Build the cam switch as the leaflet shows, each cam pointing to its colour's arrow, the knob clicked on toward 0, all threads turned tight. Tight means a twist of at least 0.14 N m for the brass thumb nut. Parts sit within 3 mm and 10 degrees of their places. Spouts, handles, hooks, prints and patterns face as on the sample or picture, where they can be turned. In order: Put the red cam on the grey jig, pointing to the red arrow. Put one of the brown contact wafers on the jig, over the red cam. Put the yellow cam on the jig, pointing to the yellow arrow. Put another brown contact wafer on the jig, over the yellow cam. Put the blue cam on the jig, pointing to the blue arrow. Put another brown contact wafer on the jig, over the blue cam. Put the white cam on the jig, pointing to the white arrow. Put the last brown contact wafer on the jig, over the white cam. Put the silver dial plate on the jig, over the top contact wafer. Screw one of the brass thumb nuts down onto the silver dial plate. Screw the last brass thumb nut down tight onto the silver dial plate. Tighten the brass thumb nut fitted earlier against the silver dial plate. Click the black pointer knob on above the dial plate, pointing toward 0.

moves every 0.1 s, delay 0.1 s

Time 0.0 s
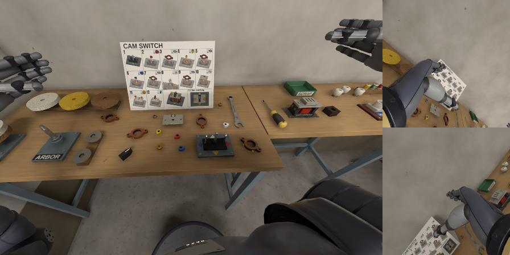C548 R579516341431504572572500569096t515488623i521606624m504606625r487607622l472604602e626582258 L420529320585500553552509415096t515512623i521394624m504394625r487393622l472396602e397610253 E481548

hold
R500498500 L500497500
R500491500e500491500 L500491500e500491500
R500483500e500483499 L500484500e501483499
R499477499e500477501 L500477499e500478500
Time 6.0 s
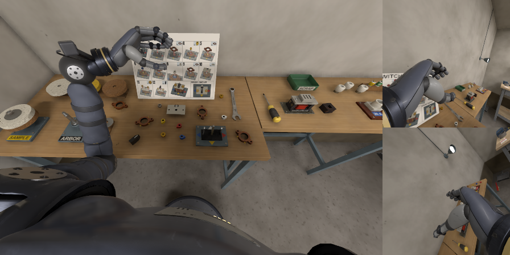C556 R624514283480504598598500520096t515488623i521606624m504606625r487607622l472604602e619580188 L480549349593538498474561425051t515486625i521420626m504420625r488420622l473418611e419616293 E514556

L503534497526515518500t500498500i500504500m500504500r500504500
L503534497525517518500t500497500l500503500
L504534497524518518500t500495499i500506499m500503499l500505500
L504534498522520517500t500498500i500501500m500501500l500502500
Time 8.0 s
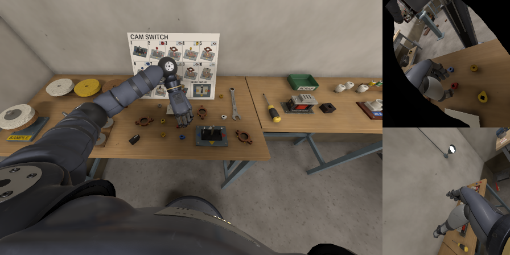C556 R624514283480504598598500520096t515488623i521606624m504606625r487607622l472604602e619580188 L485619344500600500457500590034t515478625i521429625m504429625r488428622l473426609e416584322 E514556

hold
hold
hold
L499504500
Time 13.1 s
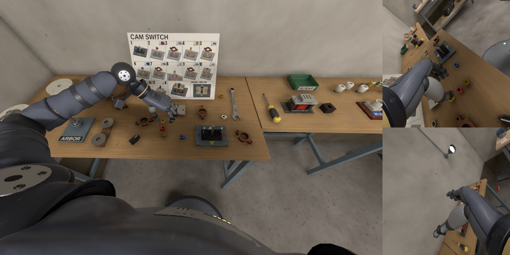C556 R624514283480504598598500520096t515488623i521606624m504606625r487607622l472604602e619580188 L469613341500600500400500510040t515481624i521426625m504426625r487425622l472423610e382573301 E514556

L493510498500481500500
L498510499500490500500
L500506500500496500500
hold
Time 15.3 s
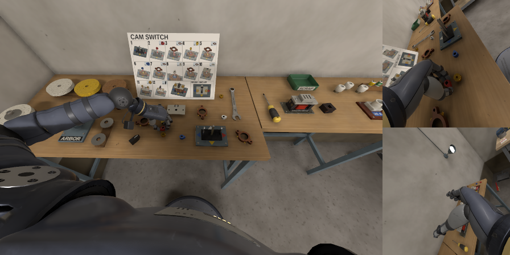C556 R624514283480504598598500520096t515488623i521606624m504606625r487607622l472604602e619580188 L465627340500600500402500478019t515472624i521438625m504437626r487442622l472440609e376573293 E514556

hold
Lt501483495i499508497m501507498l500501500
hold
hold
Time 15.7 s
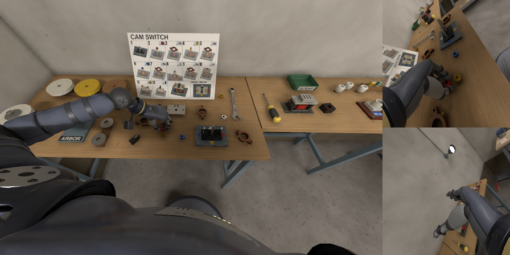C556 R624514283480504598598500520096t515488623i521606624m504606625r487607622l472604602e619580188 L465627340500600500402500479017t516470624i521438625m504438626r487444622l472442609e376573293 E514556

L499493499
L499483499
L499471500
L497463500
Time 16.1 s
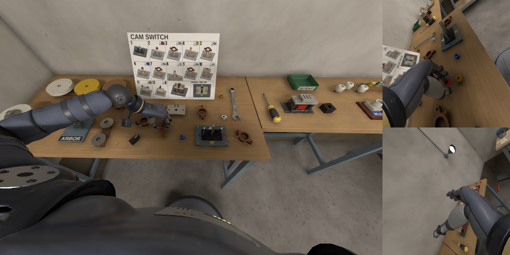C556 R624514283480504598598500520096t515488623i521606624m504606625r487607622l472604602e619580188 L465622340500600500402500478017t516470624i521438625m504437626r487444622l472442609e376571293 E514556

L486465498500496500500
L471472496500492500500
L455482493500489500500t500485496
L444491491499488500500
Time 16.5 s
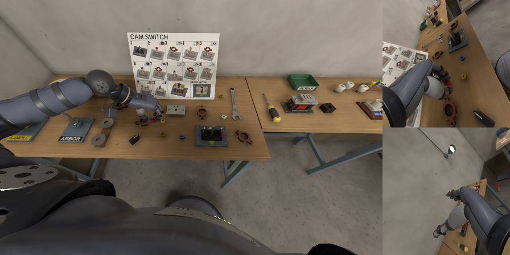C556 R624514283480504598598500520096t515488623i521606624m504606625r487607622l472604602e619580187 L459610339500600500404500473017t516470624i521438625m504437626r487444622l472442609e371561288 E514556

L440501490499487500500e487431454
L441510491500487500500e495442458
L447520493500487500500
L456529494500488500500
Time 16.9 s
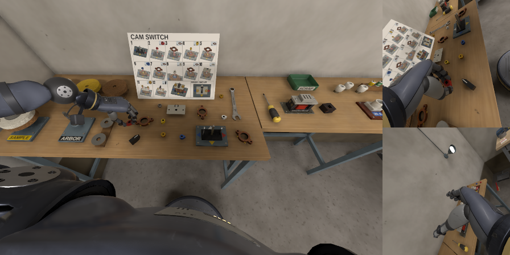C556 R624514283480504598598500520096t515488623i521606624m504606625r487607622l472604602e619580188 L431611335500600500412500453017t516470624i521438625m504437626r487444622l472442609e364534269 E514556

L472533496500491501500
L486532498500494501500
L496525499t499484495m500508497
L499517500500499500500
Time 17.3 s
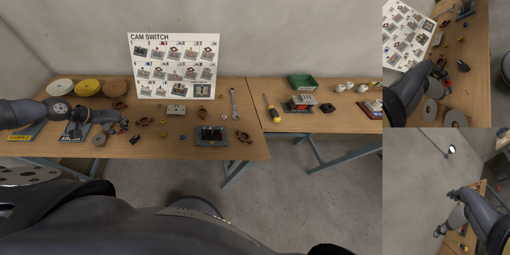C556 R624514283480504598598500520096t515488623i521606624m504606625r487607622l472604602e619580188 L421623333500600500418500443017t516470624i521438625m504437626r487444622l472442609e365530266 E514556

L500509500
hold
hold
hold
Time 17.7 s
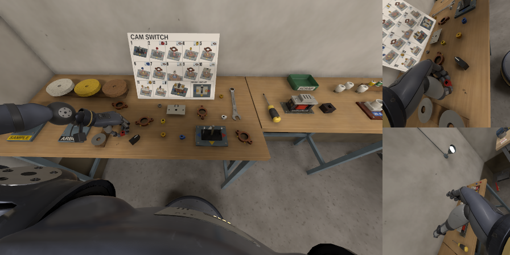C556 R624514283480504598598500520096t515488623i521606624m504606625r487607622l472604602e619580188 L421627334500600500419500442017t515470624i521438625m503438626r487444622l472442609e364533268 E514556

L500501500t500488497i500506499m501506498
Lt500496499i500502499m500502499
Lt500501500i500499500m500499500r500499500l500499500
Lt500502500i500498500m500498500r500497500l500497500
L500497500t500503500i500497500m500496500r500496500l500496500
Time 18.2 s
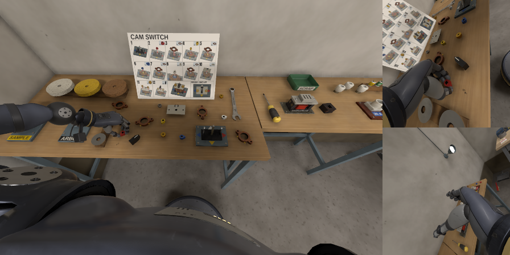C556 R624514283480504598598500520096t515488623i521606624m504606625r487607622l472604602e619580188 L421627334500600500419500442019t515471624i521437625m503437626r487443622l472442609e364533268 E514556

L500492500t500504500i500496500m500495500r500495500l500495500
L500487500t500509500i500490500m500489500r500487500l500487500
L501485500t500507500m501492500l500487500
L501486500r500489500l501489500
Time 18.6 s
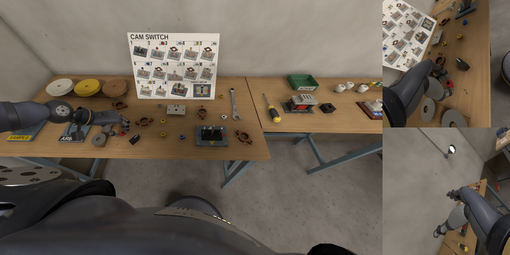C556 R624514283480504598598500520096t515488623i521606624m504606625r487607622l472604602e619580188 L421624333500600500419500442030t515476624i521432625m503430626r487436622l472434609e365531266 E514556

L500490500
L500495500
hold
hold
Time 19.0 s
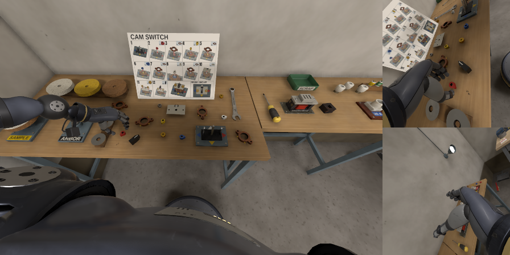C556 R624514283480504598598500520096t515488623i521606624m504606625r487607622l472604602e619580188 L421620333500600500419500442040t515481624i521426625m504425626r487425622l473423609e365529265 E514556

hold
hold
L500495500500502500500t500497500i500501500m500501500r500503500l500503500
L499491500500505500500t501491499i500503500m500503499
L499493500500512500500t500497499i500501500m500502499
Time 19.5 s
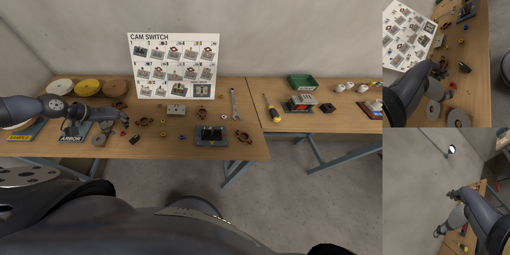C556 R624514283480504598598500520096t515488623i521606624m504606625r487607622l472604602e619580188 L421618333500600500417500444038t515479624i521426625m504426626r487426622l473425609e365529264 E514556

L500497500500521500500t500492498i500504499m500503499
L500499501500528500500t499503500i500501500m500501500
L500499501500531500500t500503501
L500499501500532500500
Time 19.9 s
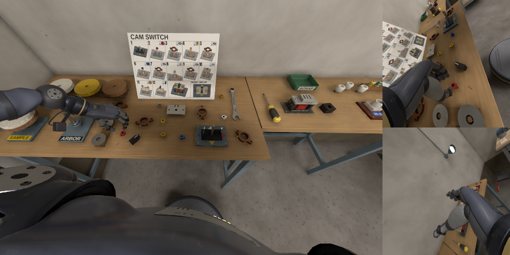C556 R624514283480504598598500520096t515488623i521606624m504606625r487607622l472604602e619580188 L421617334500600500403500474031t515475623i521429625m504429625r487428622l473426609e364534266 E514556

L500498500500533500500
L500498500499533500500
L500499500499533501500
L499499501500533501500
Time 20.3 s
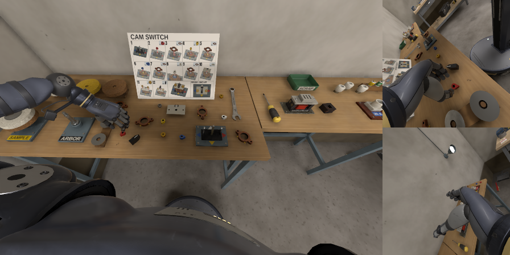C556 R624514283480504598598500520096t515488623i521606624m504606625r487607622l472604602e619580188 L421616334500600500403500523034t515478624i521429625m504429625r487428622l473426609e365544275 E514556

L499499501500532500500
L499499500500532500500
L500500500500532501500
L500501500499530501500
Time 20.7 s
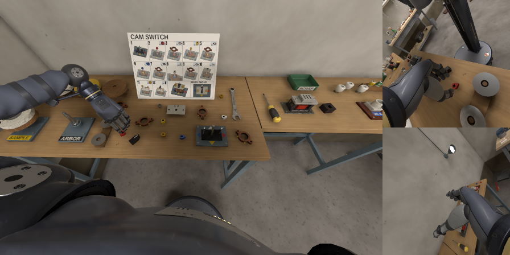C556 R624514283480504598598500520096t515488623i521606624m504606625r487607622l472604602e619580188 L420616334500600501425500567034t515478624i521429625m504429625r487428622l473426609e368554284 E514556

L500501500499527500500
L500503500500519500500
L500505500500510501500
hold
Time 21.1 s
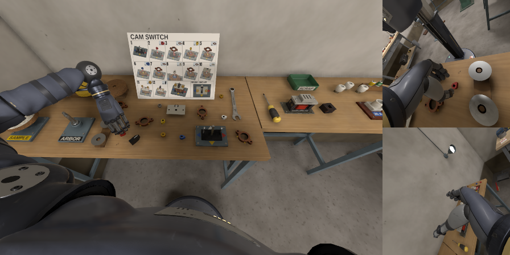C556 R624514283480504598598500520096t515488623i521606624m504606625r487607622l472604602e619580188 L420617334500600500452500588034t515478624i521429625m504429625r487428622l473426609e372560291 E514556

L500501500500501500500
L500500500
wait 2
L500503500
L499508500
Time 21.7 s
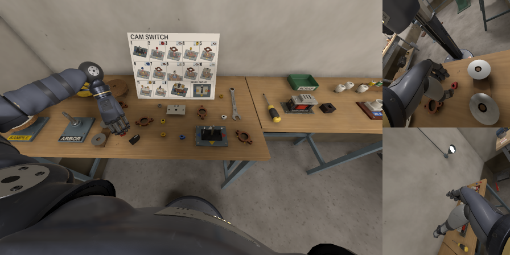C556 R624514283480504598598500520096t515488623i521606624m504606625r487607622l472604602e619580188 L420617334500600500454500589034t515478624i521429625m504429625r487428622l473426609e373561292 E514556

L499513500
L500516499
L500517499
L500516500t500496500i500503500m500503500r500505500l500504500
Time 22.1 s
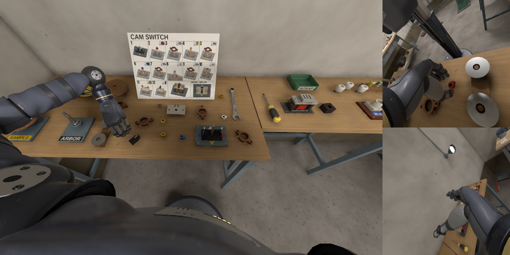C556 R624514283480504598598500520096t515488623i521606624m504606625r487607622l472604602e619580188 L420622334500600500454500589034t515478624i521429625m504429625r487428622l473426609e373562292 E514556

L500511500t500488500i500511500m500511500r500513500l500512500
L500506500i500511500m500511500r500513500
Lt500497500i500503500m500502500r500504499l500505500
Lt500491498i500503499m500501500r500503499l500504500
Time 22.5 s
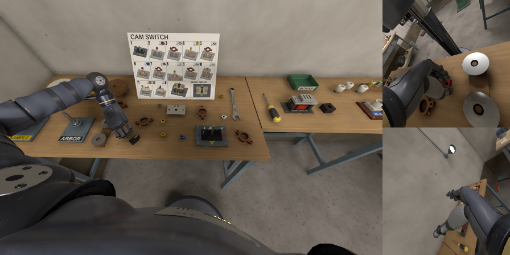C556 R624514283480504598598500520096t515488623i521606624m504606625r487607622l472604602e619580188 L420627334500600500454500589018t515470625i521438625m504438625r487439622l472436609e373564293 E514556

Lt501484495i499506498m500503499
Lt502482494i499509497m500505498l500502500
Lm500505498r500502500l500501500
Ll500501500
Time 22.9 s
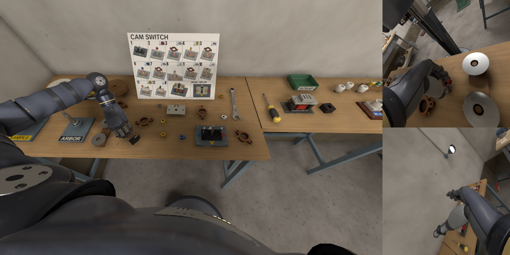C556 R624514283480504598598500520096t515488623i521606624m504606625r487607622l472604602e619580188 L420627334500600500454500589012t515466624i521439625m504437625r487442621l472440609e373564293 E514556

Lt501487496
hold
hold
L500493500
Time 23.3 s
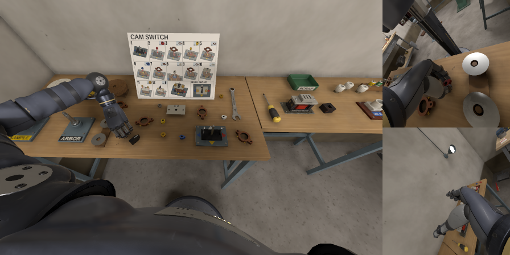C556 R624514283480504598598500520096t515488623i521606624m504606625r487607622l472604602e619580188 L420627334500600500454500589012t515466624i521439625m504437625r487443621l472441609e373564293 E514556

L500483500500499500500
L503474500500492500500t501489496i500507498
L509468500500485500500t501492498i500506499m500504499
L522464499500476500500
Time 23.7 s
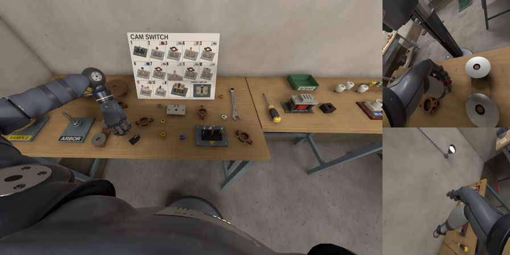C556 R624514283480504598598500520096t515488623i521606624m504606625r487607622l472604602e619580188 L420621334500600500450500586012t515466624i521439625m504437625r487443621l472441609e372562291 E514556

L535463499500469500500
L544467499500467500500t501489497i500506498m501505498r500501500l500501500
L550474498500466499500t501487496i500507497
L553480498500465499500t502485495i499508497m501506498
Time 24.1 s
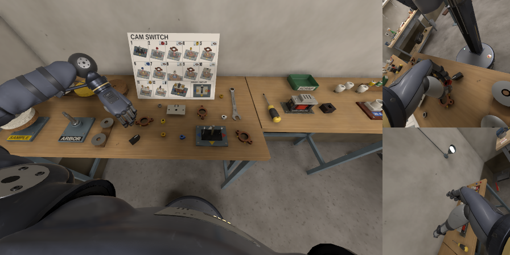C556 R624514283480504598598500520096t515488623i521606624m504606625r487607622l472604602e619580188 L434606334499600500419499559013t515466624i521440625m504438625r487443621l472441609e370557289 E514556

L555484498501465500500
L557488498501465500500e506503512
L557490498501465499500
L557492498501466499500
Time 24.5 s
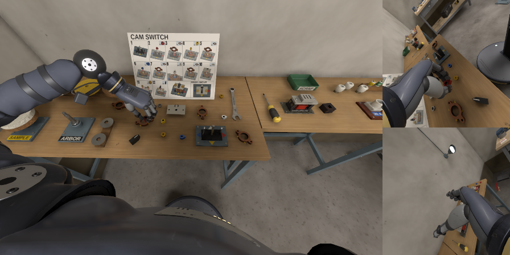C556 R624514283480504598598500520096t515488623i521606624m504606625r487607622l472604602e619580188 L457599333498600500401498510012t514466624i521440625m504438625r487444621l472442609e372557291 E514556

L556495498500467499500
L556497499501467499500
L556498499501467499500
L557499499501466499500
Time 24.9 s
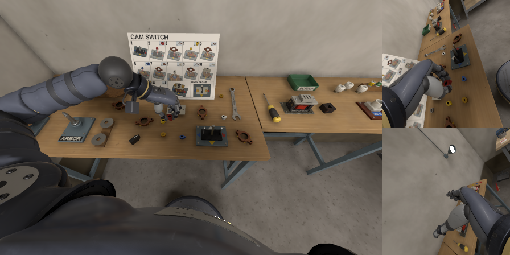C556 R624514283480504598598500520096t515488623i521606624m504606625r487607622l472604602e619580188 L481596332499600500408499462012t514466624i521440625m504438625r487444621l472442609e383565306 E514556

L558502499501465499500
L557505498501466499500
L554507498501467500500
L545510498501471500500e575507519
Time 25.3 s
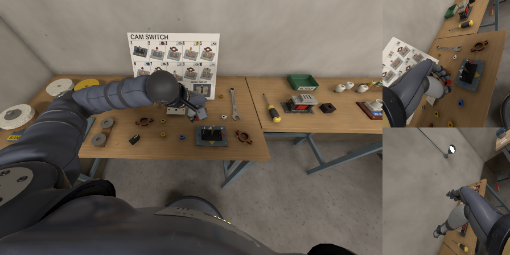C556 R624514283480504598598500520096t515488623i521606624m504606625r487607622l472604602e619580188 L505597331500600500438500422012t514466624i521440625m504438625r487444621l472442609e414575326 E514556

L535513497501476500500e556496512
L521515499501484500500t503485495m500507497e532489508
L509514500500491500500e515490504
L502510500500495500500t503487496i500507498e506494502
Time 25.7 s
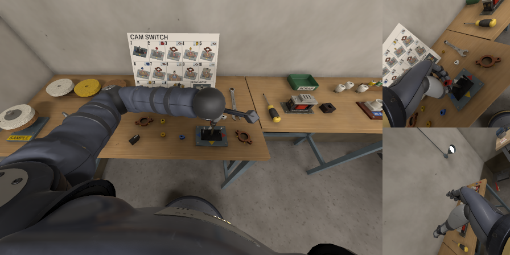C556 R624514283480504598598500520096t515488623i521606624m504606625r487607622l472604602e618580188 L521602330500600501469501405012t515466624i521440625m504438625r487444621l472442609e439574332 E514556

Lt502491498i500506499m500505498
hold
Lt501490497
hold
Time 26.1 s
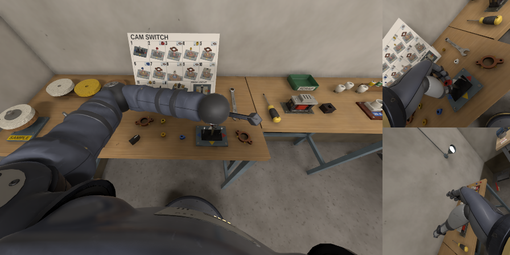C556 R624514283480504598598500520096t515488623i521606624m504606625r487607622l472604602e619580188 L522605330500600501473501404013t515467624i521440625m504438625r487444621l472442609e440573333 E514556

hold
L500501500500499500500e501497501
L501503500500497500500e503494502
L501504501500497500500e503494502
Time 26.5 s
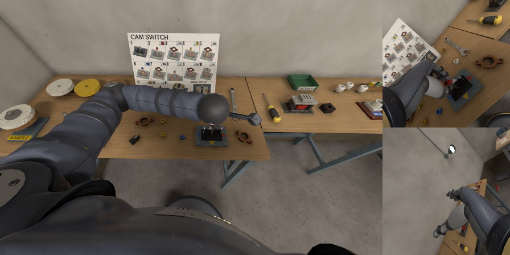C556 R624514283480504598598500520096t515488623i521606624m504606625r487607622l472604602e619580188 L522605330500600501474501404012t515466624i521440626m504438625r487444621l472442609e441572333 E514556

L501505501500497500500e502495502
L500505500
L499503500
L499502500
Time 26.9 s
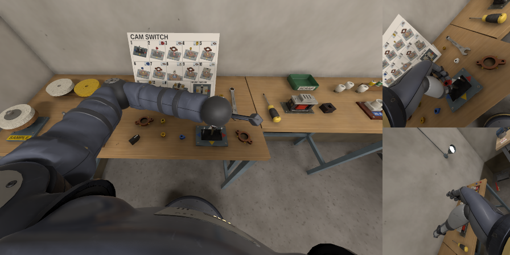C556 R624514283480504598598500520096t515488623i521606624m504606625r487607622l472604602e619580188 L522607330500600501478501403012t515466624i521440626m504438625r487444621l472442609e441570333 E514556

hold
hold
hold
L500504500
